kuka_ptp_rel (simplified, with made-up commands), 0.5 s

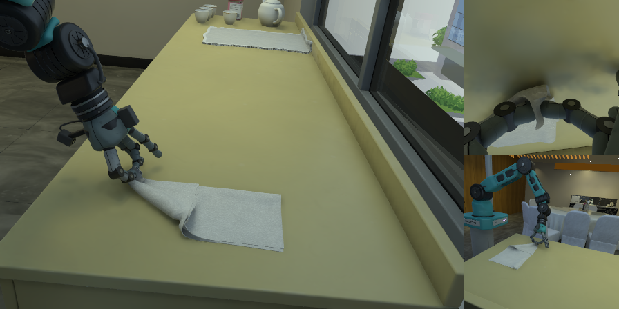R joints -4 55 100 31 22 -3, 524 -112 17, 2 -47 -88, 100 -7 7, 0, tips 0 -10 107, 19 68 121, 0 5 108, -19 68 121. Camera -99 -272 385, 89 0 -45, 4 -100 8

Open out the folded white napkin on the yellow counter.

GRIP(23.8)
SET_thumb({thumb_x 0.0, thumb_y -8.2, thumb_z 1.1})
SET_index({index_x 0.0, index_y 11.3, index_z -8.7})
SET_middle({middle_x 0.0, middle_y 12.5, middle_z 2.1})
SET_ring({ring_x 0.0, ring_y 11.3, ring_z -8.7})
